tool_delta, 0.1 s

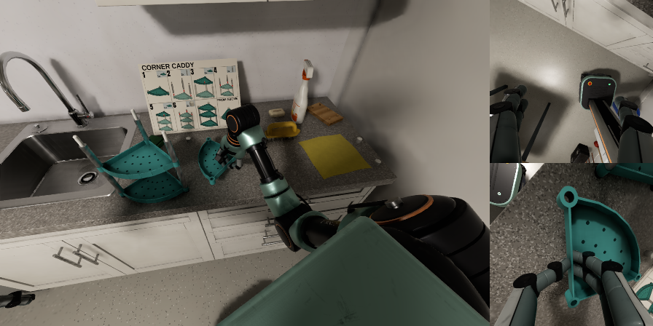R -63 532 472, -25 95 17, -79 -30 54, 0, tips 0 -9 143, 12 5 146, -12 5 145. L -471 434 12, 0 100 0, 85 0 53, 126, tips 0 75 145, 12 -74 147, -12 -74 147. Base. Head -32 48. Camera 594, 0 74 67, 100 0 0

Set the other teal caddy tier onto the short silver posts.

R499522503501502490500t500522488i500481490m500480489 L500500500 B500500500 E500500
